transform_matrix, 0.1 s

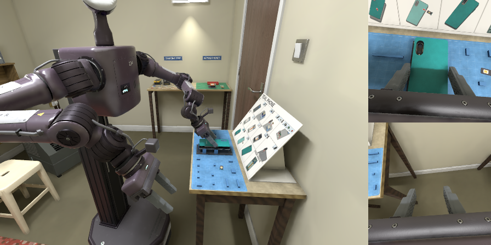R 436 -377 166, 64 9 -77, 14 -99 0, 50. L 515 124 61, 64 11 -76, 17 -99 0, 70. Base. Camera 559 -687 535, -23 88 -42, 97 24 -2
right matrix: 0.758 0.141 0.637 0.436 0.106 -0.990 0.093 -0.377 0.644 -0.003 -0.765 0.166; gripper: 0.050
left matrix: 0.751 0.166 0.639 0.515 0.126 -0.986 0.108 0.124 0.649 -0.001 -0.761 0.061; gripper: 0.070
base: 0.000 0.000 0.000

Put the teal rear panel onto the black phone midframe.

right matrix: 0.758 0.141 0.637 0.436 0.107 -0.990 0.093 -0.377 0.644 -0.002 -0.765 0.166
left matrix: 0.750 0.166 0.640 0.514 0.126 -0.986 0.108 0.124 0.649 0.000 -0.761 0.059; gripper: 0.068
